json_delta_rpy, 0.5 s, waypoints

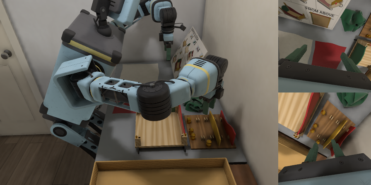R 572 -258 922, 0 -1 -100, 69 73 -1, 43. L 437 130 1010, -1 1 -100, -1 -100 -1, 110. Base. Camera 318 -961 1527, -4 81 -58, 100 0 -7

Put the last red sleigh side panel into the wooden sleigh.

{"right": {"position": {"x": 38.0, "y": -25.6, "z": -10.7}, "rotation": {"roll": 1.4, "pitch": -1.6, "yaw": -34.3}, "grip": 0.43}, "left": {"position": {"x": 0.0, "y": -0.1, "z": -0.1}}}
